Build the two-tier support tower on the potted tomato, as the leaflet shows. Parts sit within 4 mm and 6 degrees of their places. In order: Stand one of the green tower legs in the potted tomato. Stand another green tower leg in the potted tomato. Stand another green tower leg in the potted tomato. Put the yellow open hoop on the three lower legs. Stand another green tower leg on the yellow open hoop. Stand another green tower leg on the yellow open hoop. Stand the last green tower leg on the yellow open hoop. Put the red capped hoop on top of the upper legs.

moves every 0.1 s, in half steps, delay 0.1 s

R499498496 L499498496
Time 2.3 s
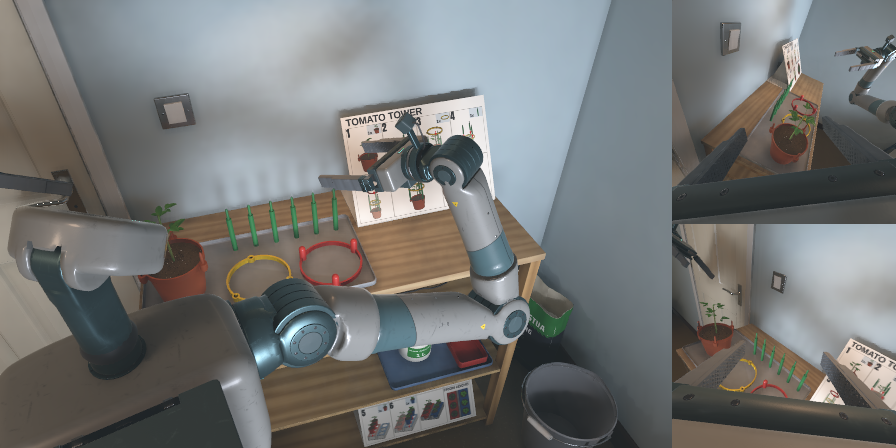C539 R495636461431537563565492576128e567690405 L352641457581547535555457428128e284673379

B499498500
B496492500
B493483500
B489474500
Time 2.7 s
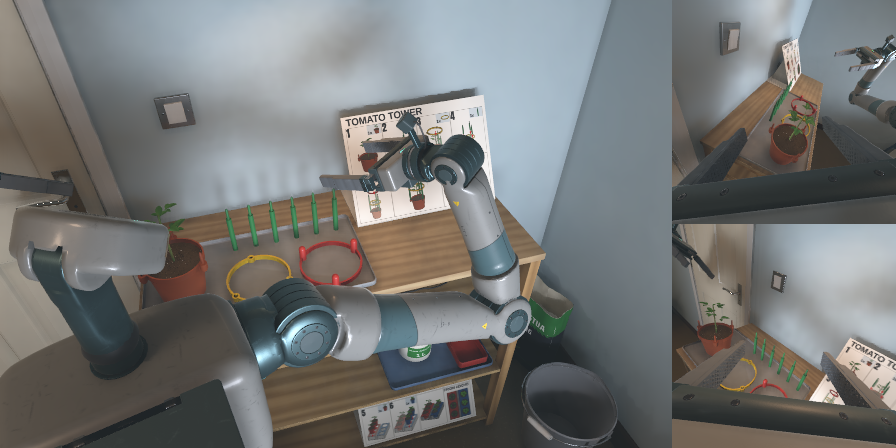C539 R497635461431537563565492576128e569690405 L353641457581546535555457428128e285673379

B485466500
B482458500
B479451500
B477446500
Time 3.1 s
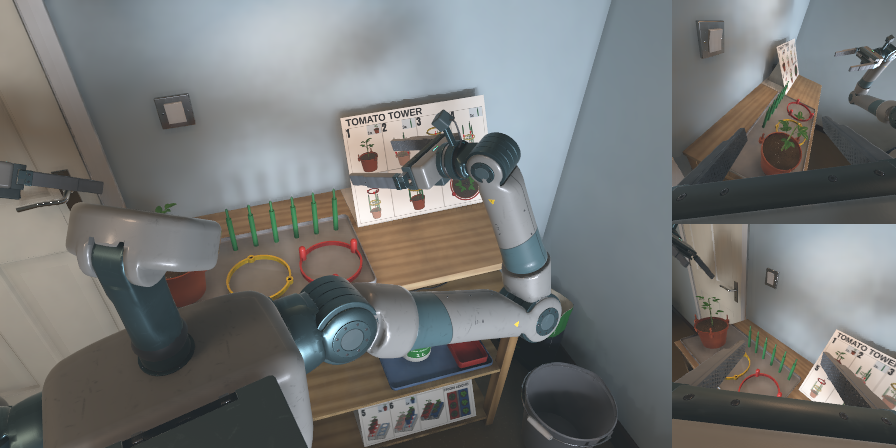C539 R513635462431537563565492576128e583690405 L370641457581546535555457428128e299673379

B475442500
B473438500
B472435500
L501498498 B471433500
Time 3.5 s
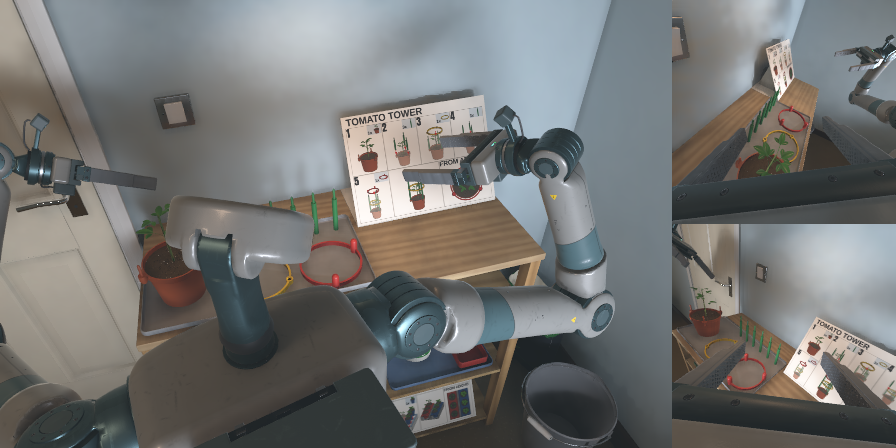C539 R540636463431537563565492576128e609690407 L397641459581547535555457428128e325673381

B471433500
B471433500
B472436499
B474439499
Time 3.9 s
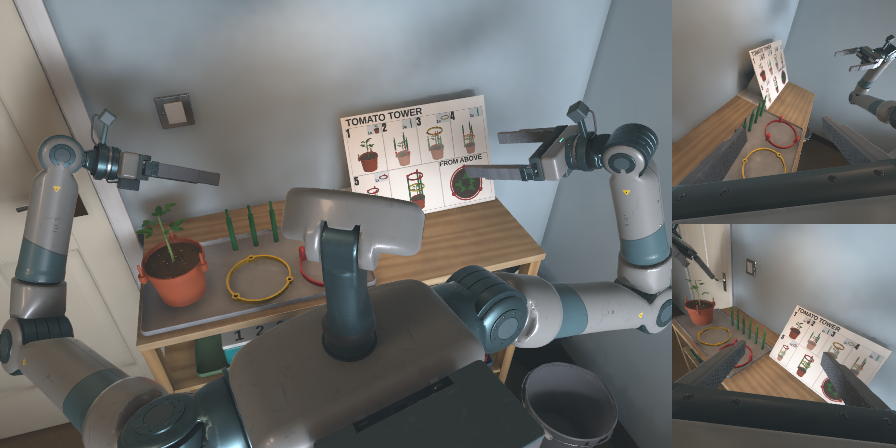C539 R575636465431537563565492576128e647690408 L431641461581547535555457428128e363673383

B476444500
B478449500
B481455500
B484462500
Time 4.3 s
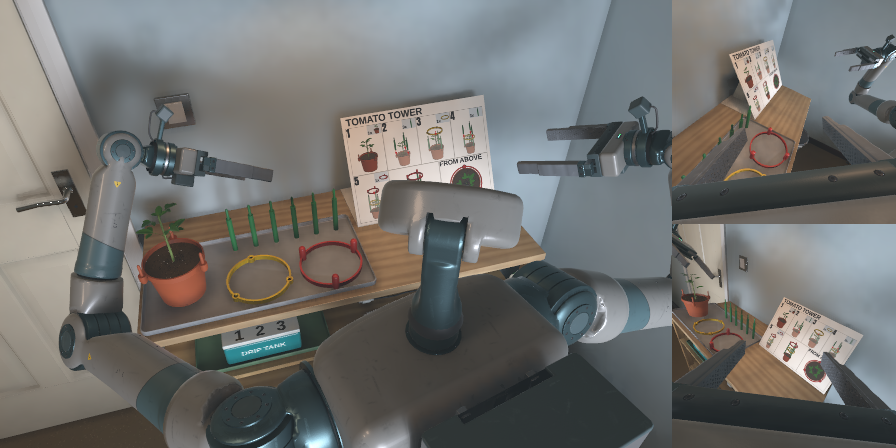C539 R596636466431537563565492576128e665690409 L453641462581547535555457428128e381673383

B487470500
B490478500
B494487500
hold
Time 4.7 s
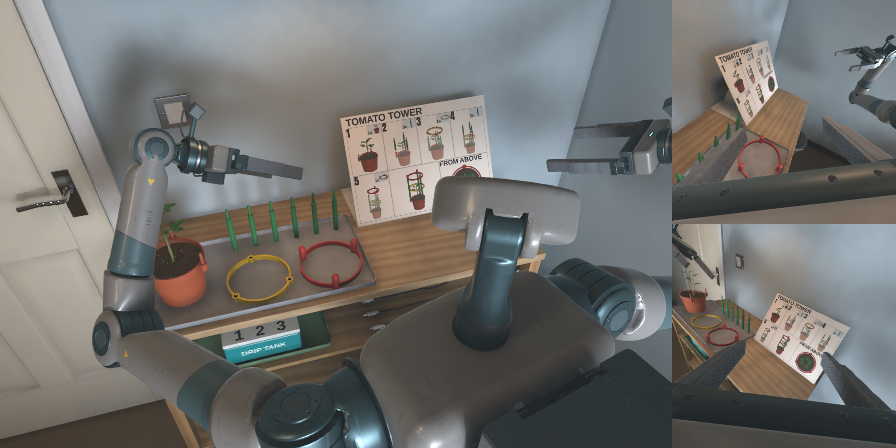C539 R609636467431537562565492576128e680690410 L465641462581547535555457428128e396673384

hold
hold
hold
hold
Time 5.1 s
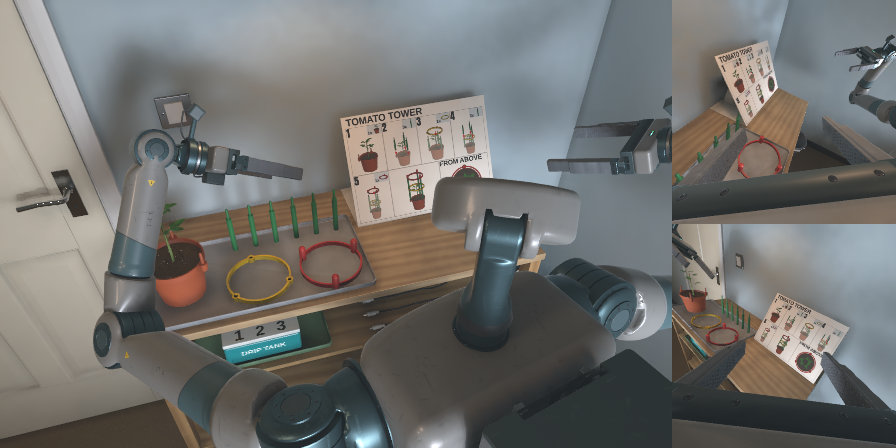C539 R608636466431537563565492576128e681690410 L465641462581547535555457428128e397673384

hold
hold
hold
hold
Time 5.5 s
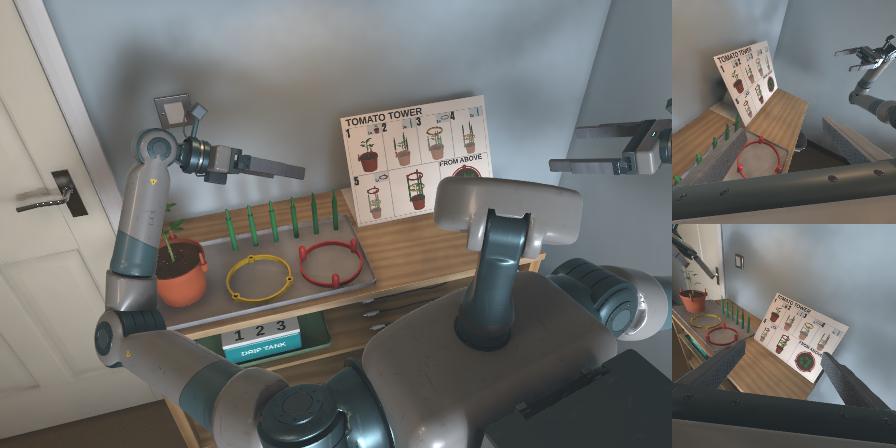C539 R609636466431537563565492576128e681690410 L465641462581547535555457428128e397673384

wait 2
E503499
E520497
E549493
E583488
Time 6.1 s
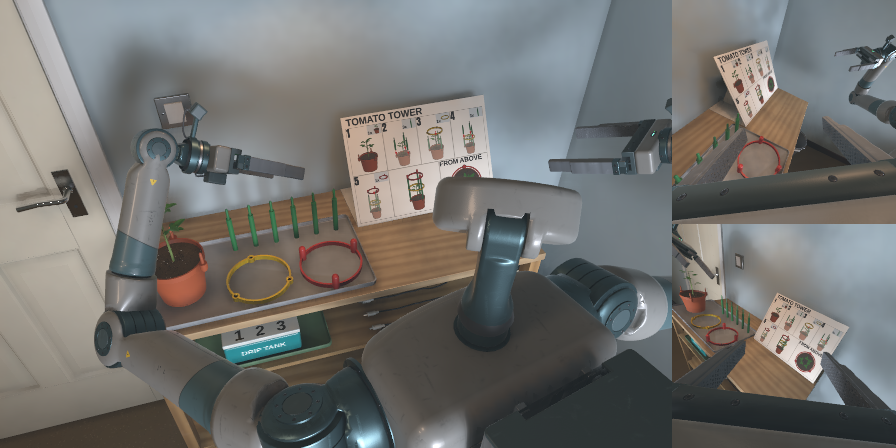C539 R609636467431537563565492576128e681690410 L465641462581547535555457428128e397673384

E615483
E638479
E650477
E650477
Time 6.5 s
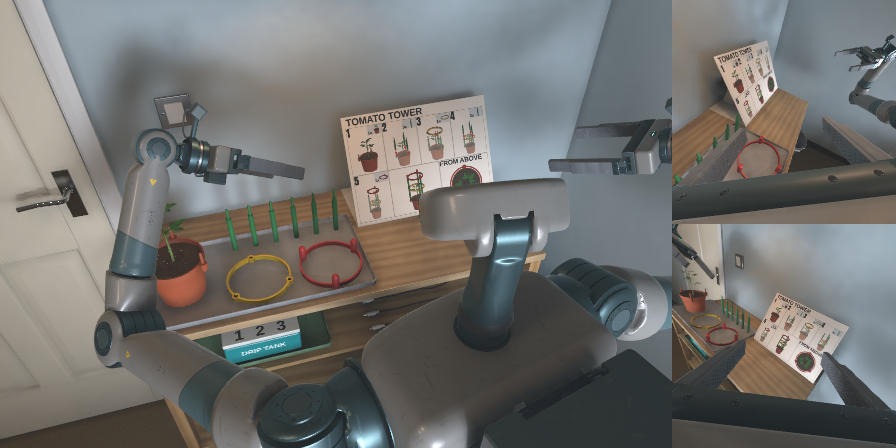C539 R609636467431537563565492576128e681690410 L465641462581547535555457428128e397673384

E637479
E612483
E578488
hold
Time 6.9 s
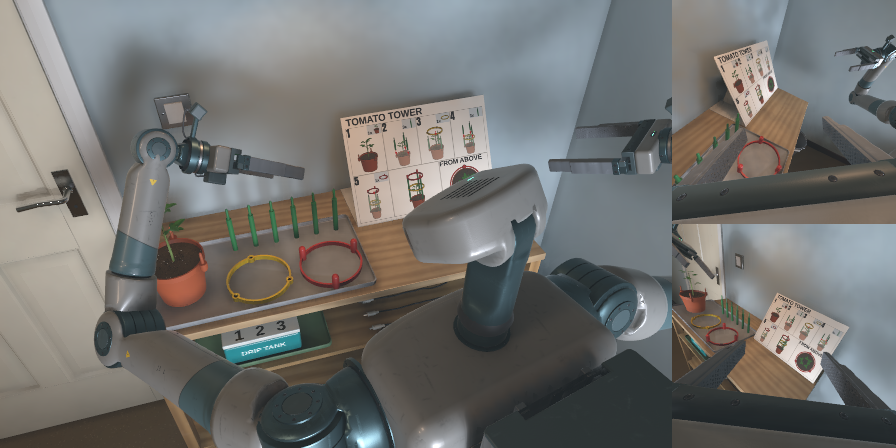C539 R609636466431537563565492576128e681690410 L465641462581547535555457428128e397673384

hold
hold
hold
hold
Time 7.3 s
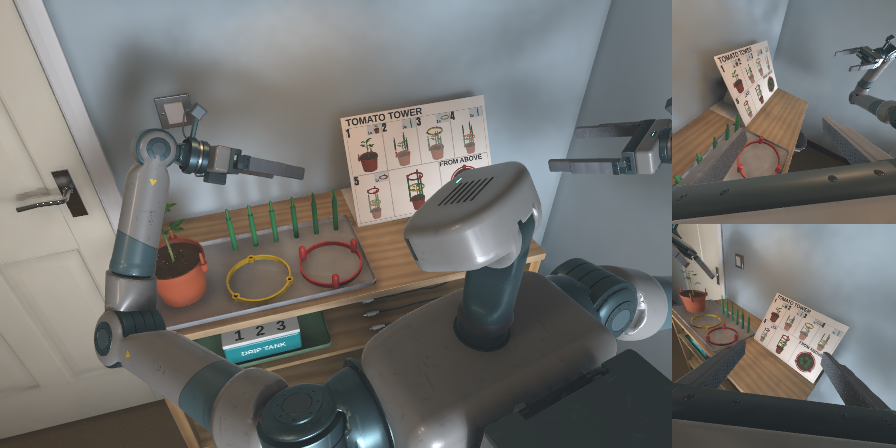C539 R609636466431537563565492576128e681690410 L465641462581547535555457428128e397673384

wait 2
L483510508497486505500
L468522518494474512483
L454532526491462517500
L447534529489458519471
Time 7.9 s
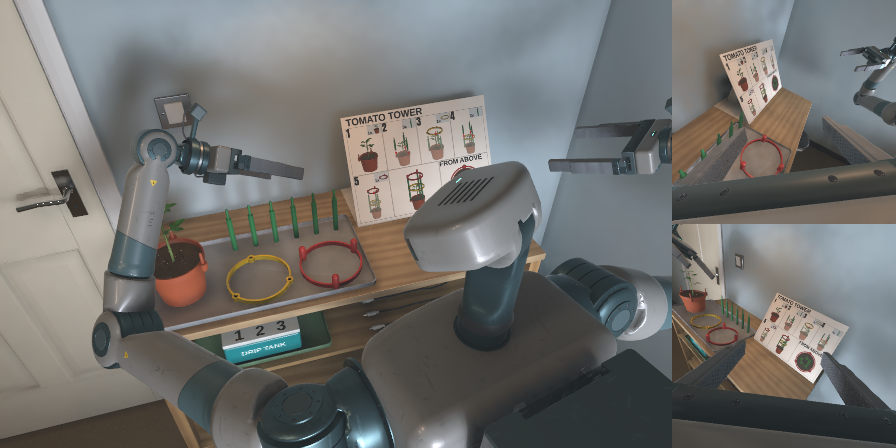C539 R609636467431537563565492576128e681690410 L463643464576550540562458434111e395672382

L445536531488456520500
L445538531488456520483
L445540531489454522500
L444538529489454522483
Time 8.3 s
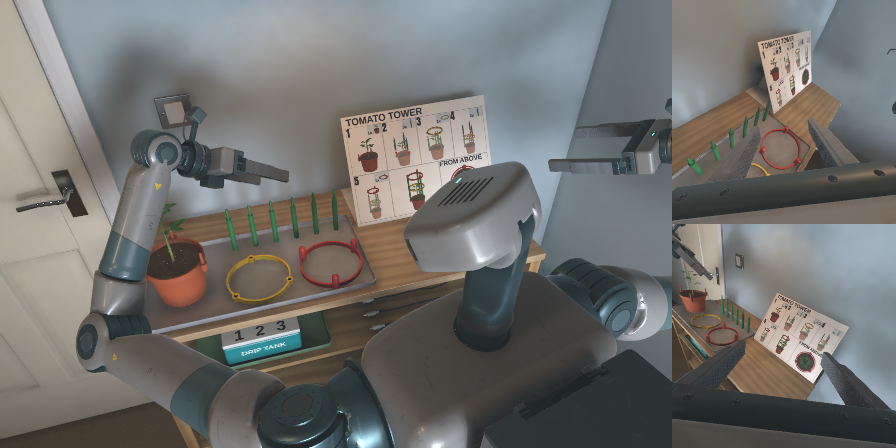C539 R609636466431537563565492576128e681690410 L454649470559561553580462454078e392668379

L441538529489454522500
L443540528489456522483
L443540528489456522500
L444540526489456522486
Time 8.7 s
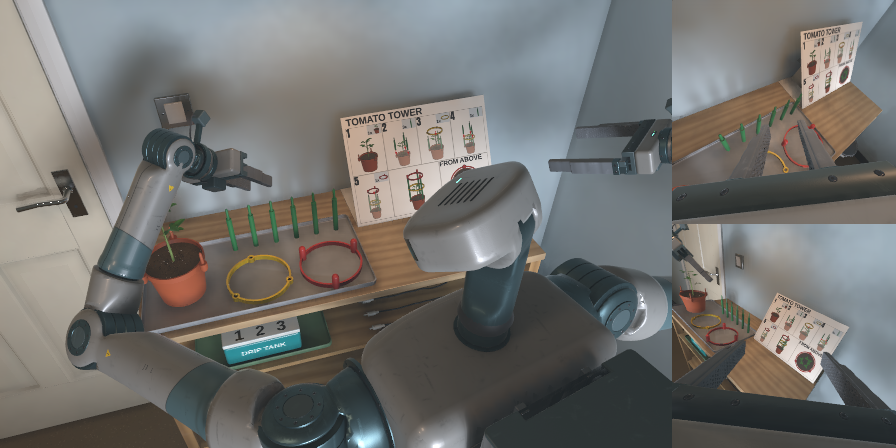C539 R609636466431537563565492576128e681690410 L446655474539570560592469476044e391665378

L443540525489454522500
L442542523489454522500
L442542523489454522500
L442544523489456522500
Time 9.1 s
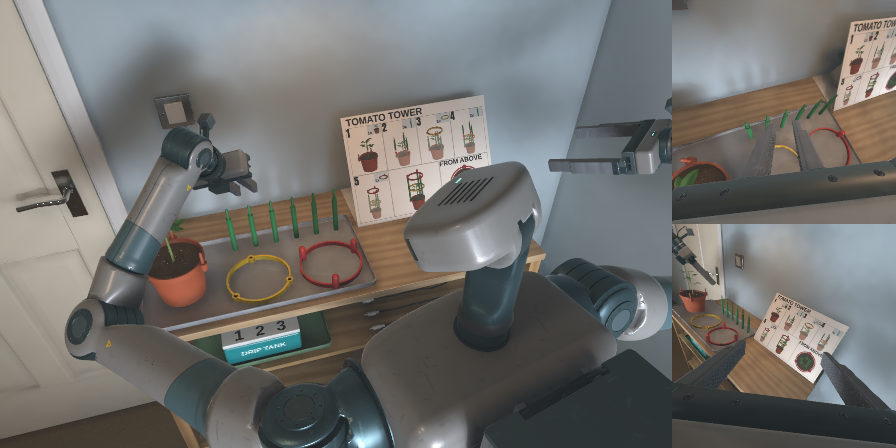C539 R609636467431537563565492576128e681690410 L437662479515577562598480501030e392662380

L442546520489456522500
L444550519489456519500
L448556518489460519500
L456558515492464516500
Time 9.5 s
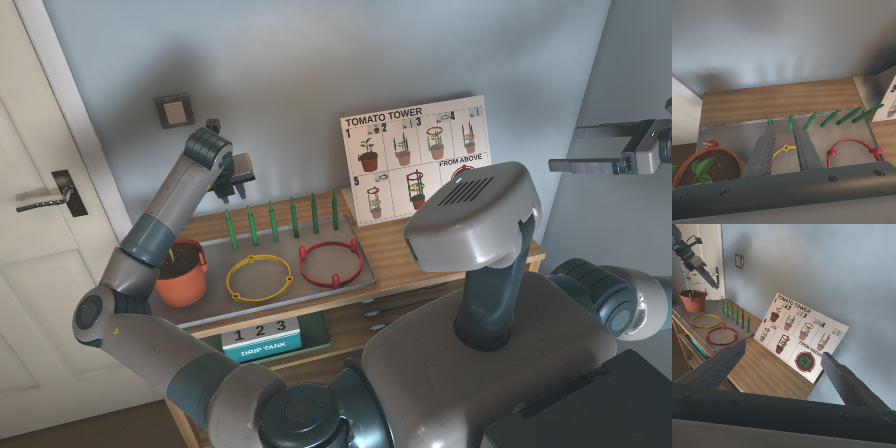C539 R609636467431537563565492576128e681690410 L428670483491581558596492526030e394660384

L471544508494476512500
hold
L493506498
hold
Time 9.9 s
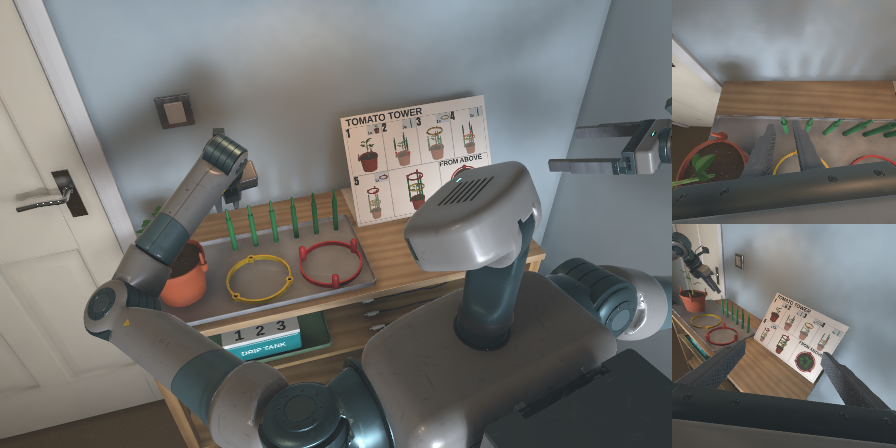C539 R609636467431537563565492576128e681690410 L423678486477582552591500541030e397661387

hold
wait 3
L499496496
hold
hold
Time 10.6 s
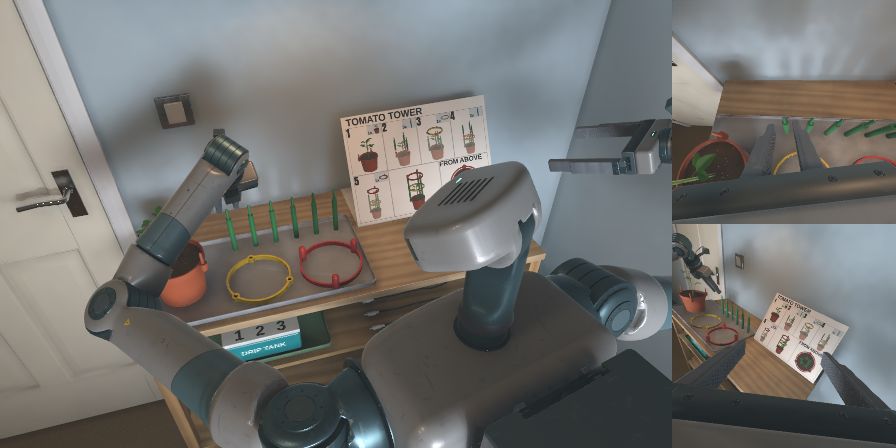C539 R609636466431537563565492576128e681690410 L422678486476582552591500542030e397661387

L493518508
L489540522
L485558532
L482560535
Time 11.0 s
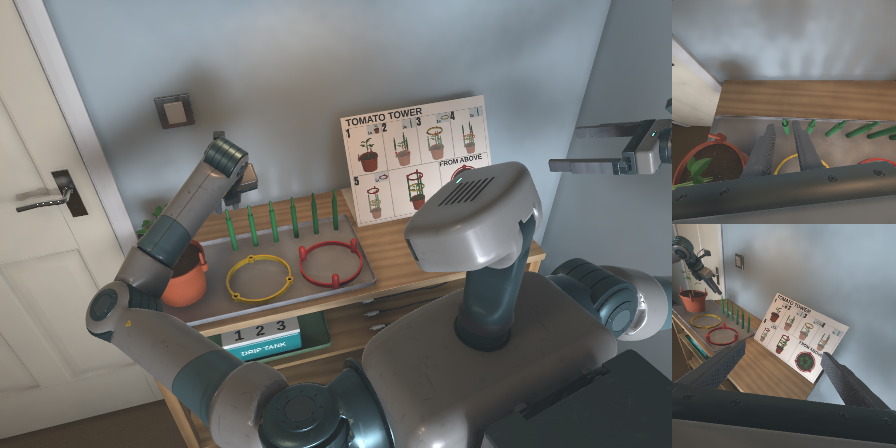C539 R609636466431537563565492576128e681690410 L421683488476582552591500542030e398664388

L484550531
L487538523
L492522512
hold
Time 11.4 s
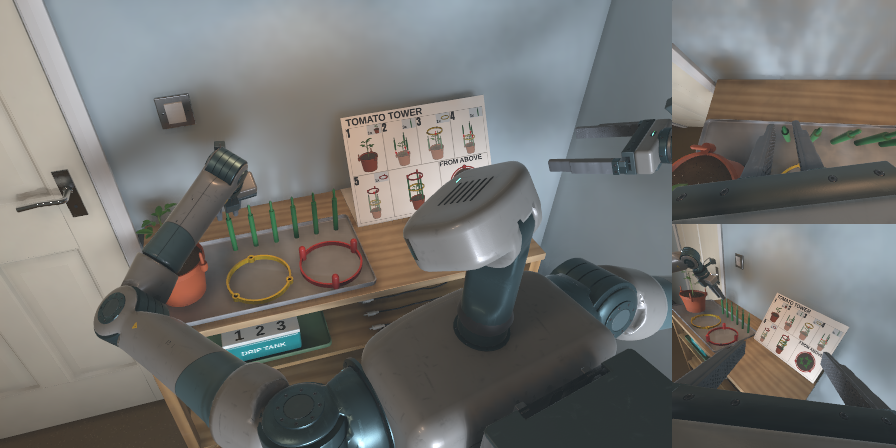C539 R609636467431537563565492576128e681690410 L419690493476582551591500542030e399666388

L497502500
L499500498502500499471
hold
hold
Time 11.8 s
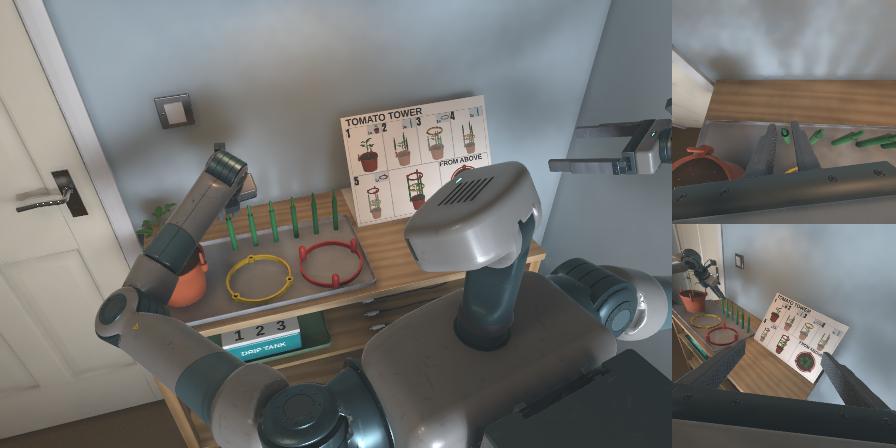C539 R609636466431537563565492576128e681690410 L419691493476582552591500542006e399667388

hold
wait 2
L499466496
L499432496
L499390496
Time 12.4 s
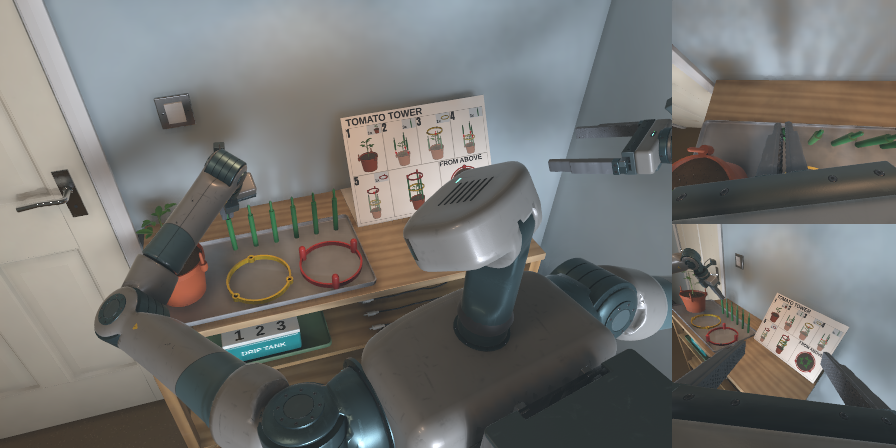C539 R609636467431537563565492576128e681690410 L419689493476582552591500542006e399667388

L498368494
L494356489500498500500
L489352483
L483352475500496500500
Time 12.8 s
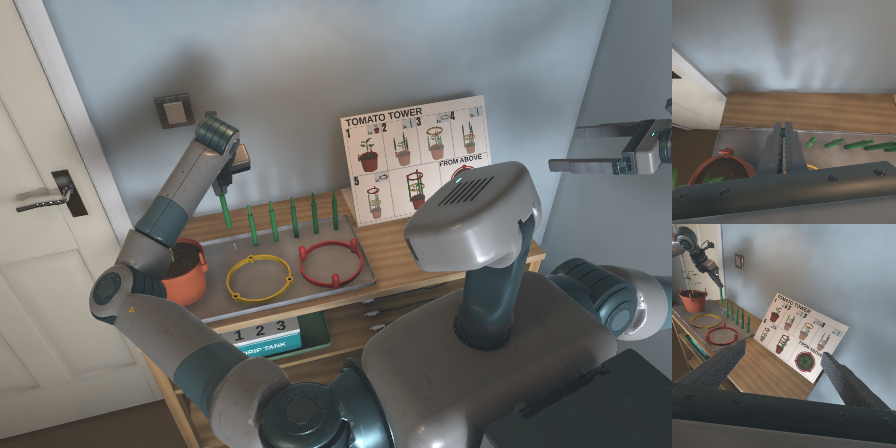C539 R609636467431537563565492576128e681690410 L418666492476582552591499542006e400652392

L475354469500496500500e498388491
L468358459500494500500e491376476
L460362450500492500500e486370460
L453368438500490500500e483380447
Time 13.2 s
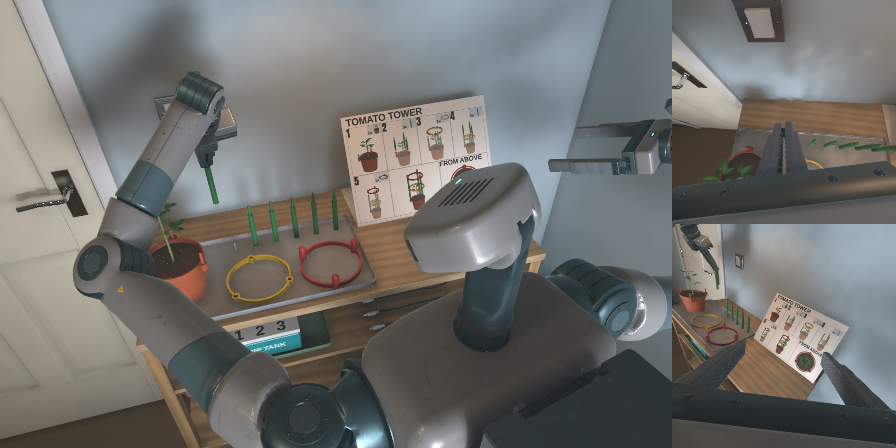C539 R609636467431537563565492576128e681690410 L414643487475582551589500545006e399633389

L443378425500490500500e479386432
L434394414500488500500e476406425
L424408404500486500500e472416413
L417428395500484500500e467440406
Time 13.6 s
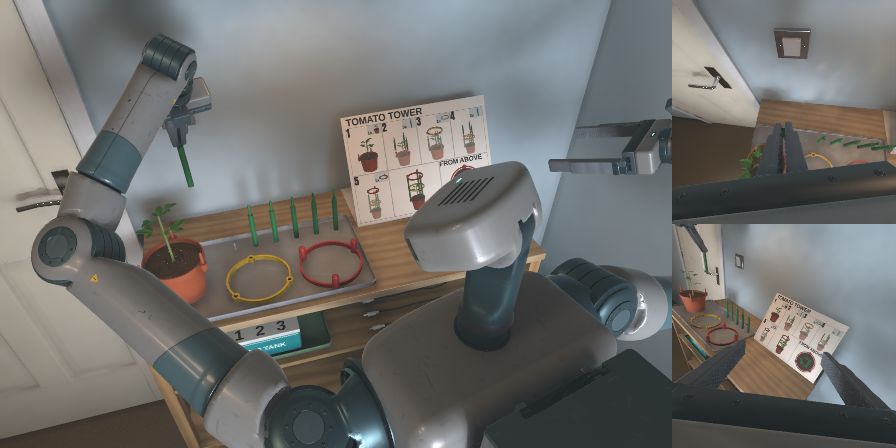C539 R609636466431537563565492576128e681690410 L404625475471582549586500551006e395617377

L412446389500484500500e464450396
L410470383499482498500e458474393
L408492381499482498500
L412520386499482498500
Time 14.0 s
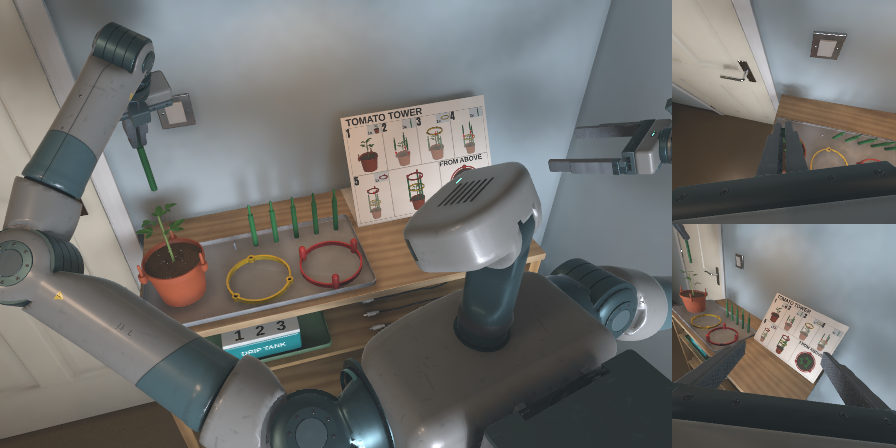C539 R609636466431537563565492576128e681690410 L391618459467582547582500558006e390611364

L419546398500484500500
L440574425
L464596455500494500500
L485614478
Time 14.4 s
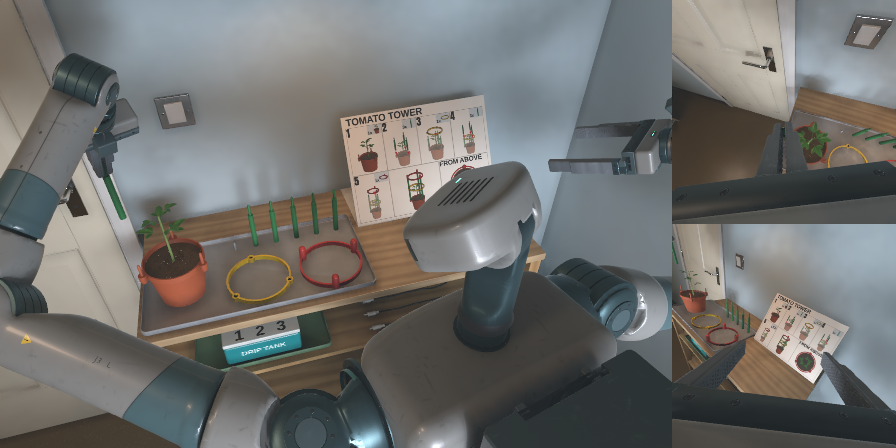C539 R609635466431537563565492576128e681690410 L378628444464582544577499564006e381619346

L495622491
L499618496
L502604496
L501570494
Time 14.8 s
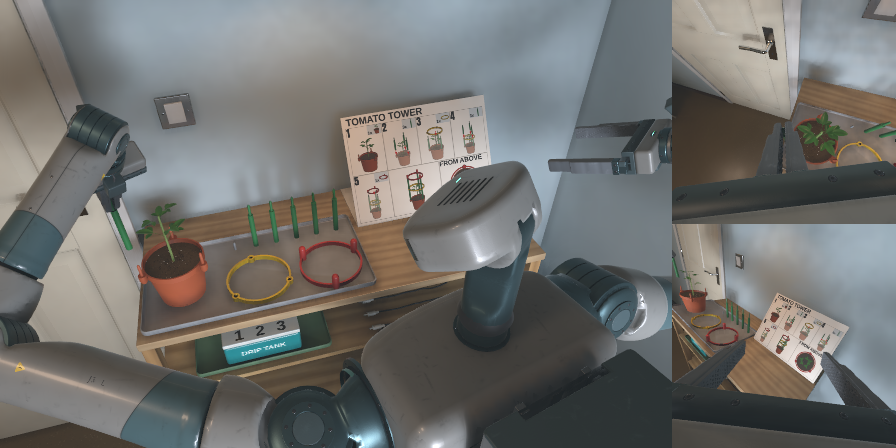C539 R609636467431537563565492576128e681690410 L378645443463582544576500565006e378627342

L502536496
hold
hold
hold
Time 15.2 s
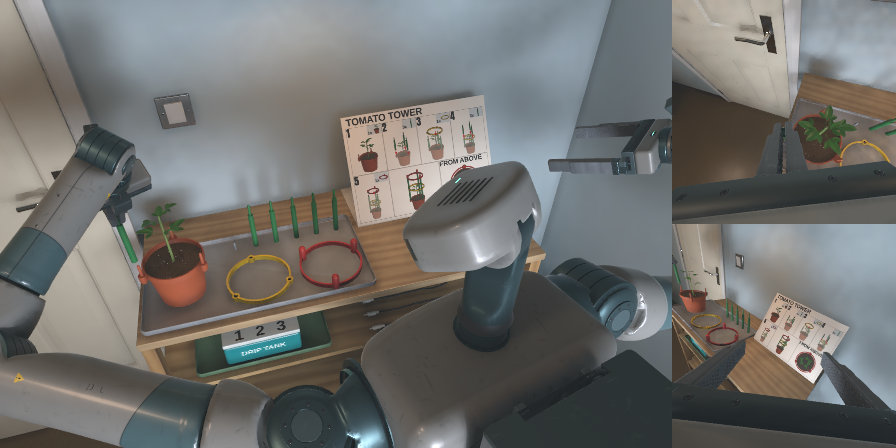C539 R609636466431537563565492576128e681690410 L378652443464582544576499564006e377631340

hold
L503506500499500498500e501496502
L504514502
L504522502
L503526500
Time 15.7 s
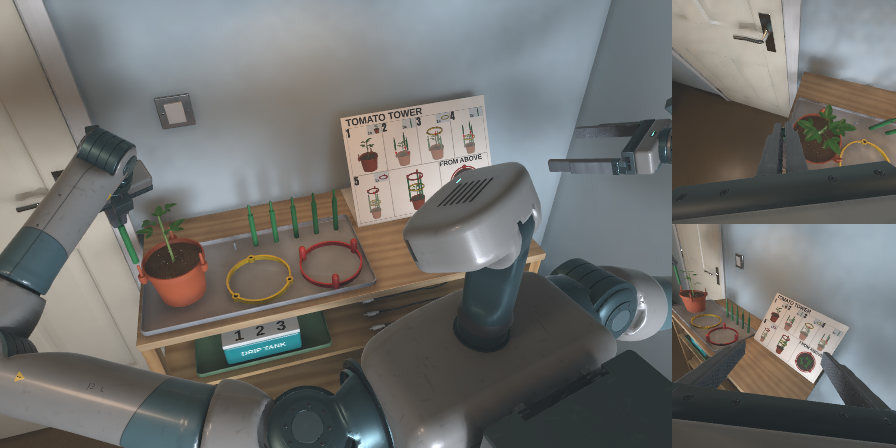C539 R609636466431537563565492576128e681690410 L378654443464583543576499564006e377631340

L500532497
L500538497500500500500
L500542497
L500540497
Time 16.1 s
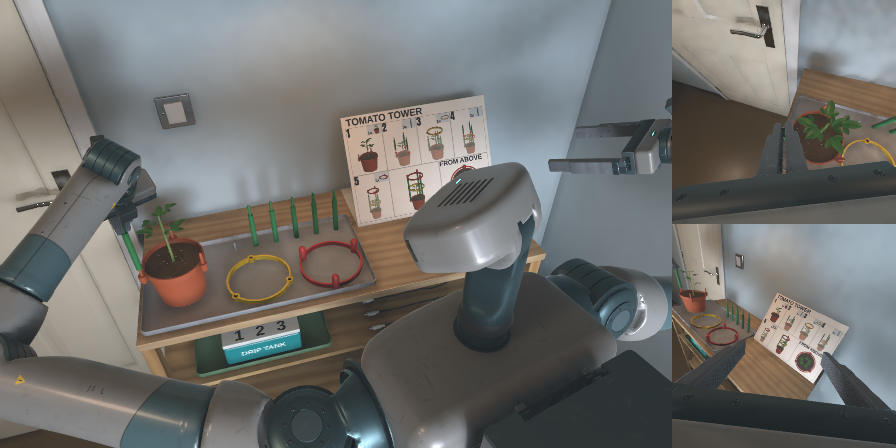C539 R609635466431537563565492576128e681690410 L378659443464583543576499564006e376633340

L500528497
L500514497
hold
hold
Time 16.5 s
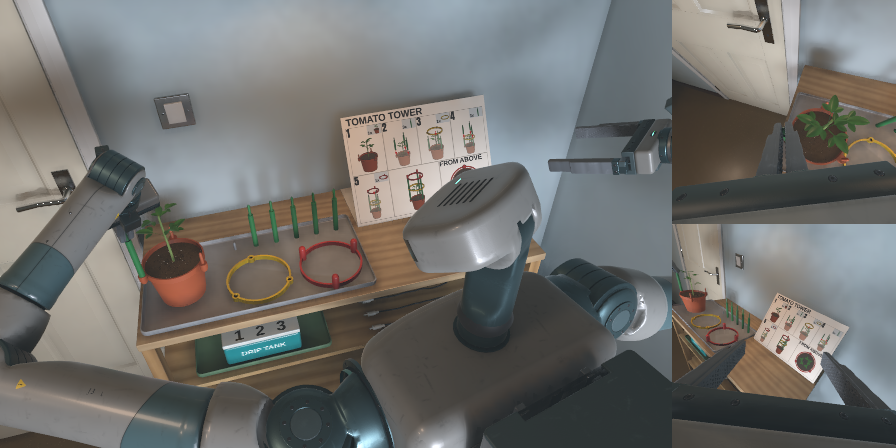C539 R609635466431537563565492576128e681690410 L378663443464583543576500564006e376636339

hold
L500500497500500500514
L500500497500500500510
hold
hold
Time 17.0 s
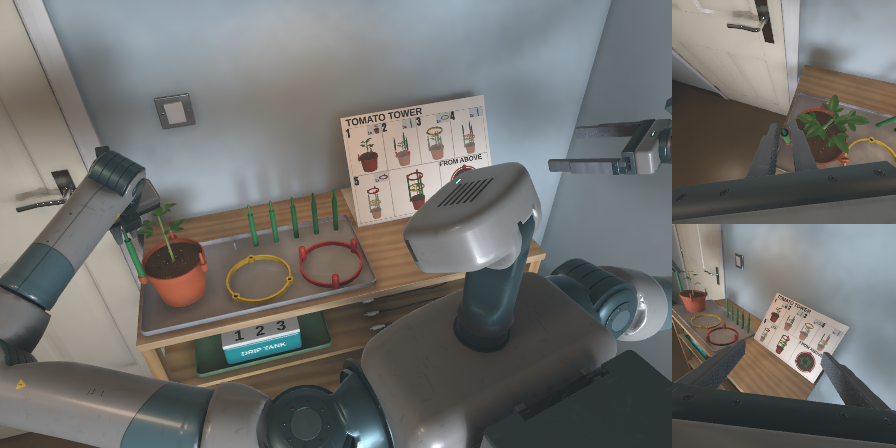C539 R609636466431537563565492576128e681690410 L379664443464583543576500564016e376636339

L500492497
L500468497
L502440499
L503418500
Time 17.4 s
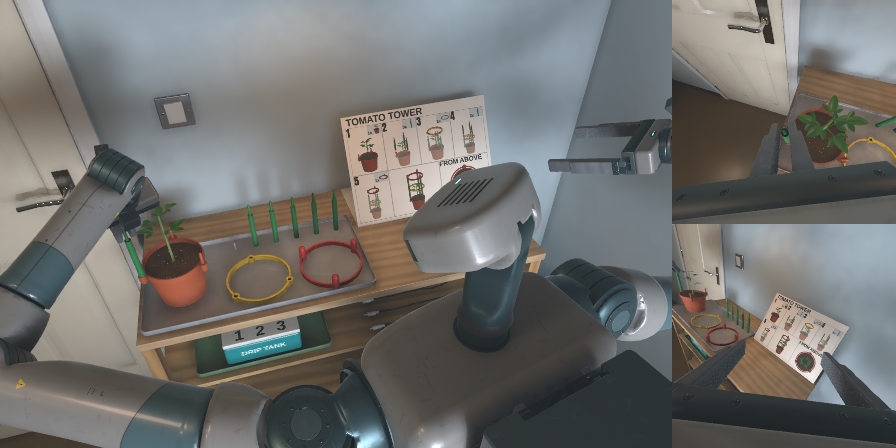C539 R609635466431537563565492576128e681690410 L378660443464582543576500564016e376634339

L509414505500502500500
L531428524500506500500
L556448545500512500505e520460558
L585468568500518500500
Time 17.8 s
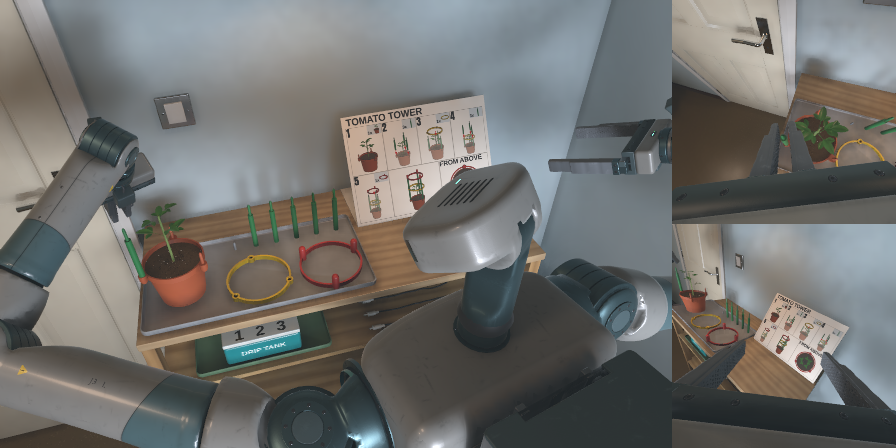C539 R609635466431537563565492576128e681690410 L381649445465583544578500563018e377630343

L600482581498522501504
L611492588500524500500
L612502590500526500503
L614512588500526500500
